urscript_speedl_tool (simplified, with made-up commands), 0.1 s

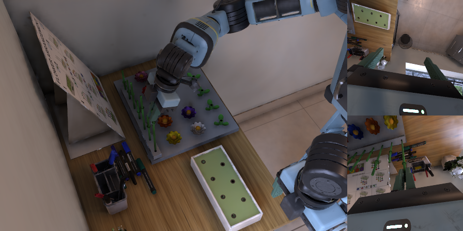R -66 935 667, -32 94 -14, 41 0 -91, 6. L 220 711 270, 0 100 0, 42 0 -91, 110. Base. Camera 1178, -1 81 58, 100 1 0

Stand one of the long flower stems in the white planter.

right: speedl(in_tool([0.017, 0.115, -0.140, 0.00, 0.00, 0.00]), a=5)
right: rq_move(255)
left: speedl(in_tool([0.000, 0.000, 0.000, 0.00, 0.00, 0.00]), a=5)
left: rq_move(0)
set_base([0.000, 0.000, 0.00])
